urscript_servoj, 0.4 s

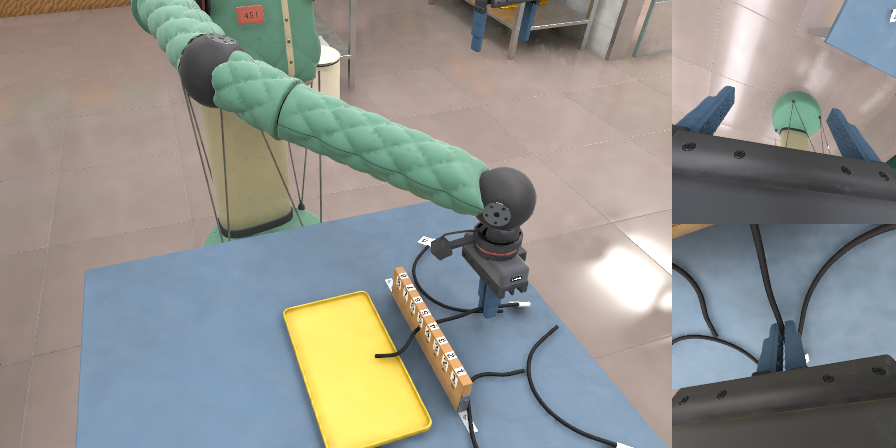R joints 93 7 -107 46 -78 75 -43, 1056 10 35, 9 2 -100, -98 16 -8, 5. L joints 114 58 -96 114 -73 98 -124, 679 295 300, 0 0 -100, 0 -100 0, 110. Torso joints 611. Camera 1470 -482 692, -69 36 -63, 46 89 0
servoj([1.6277, 0.1149, -1.8751, 0.7954, -1.3582, 1.3043, -0.7496]) # right
rq_move(244) # right
servoj([1.9937, 1.0110, -1.6799, 1.9851, -1.2738, 1.7070, -2.1577]) # left
rq_move(0) # left
set_torso([0.611])

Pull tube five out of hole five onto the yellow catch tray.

servoj([1.6378, 0.0401, -1.8613, 0.7749, -1.3944, 1.2258, -0.6782]) # right
rq_move(254) # right
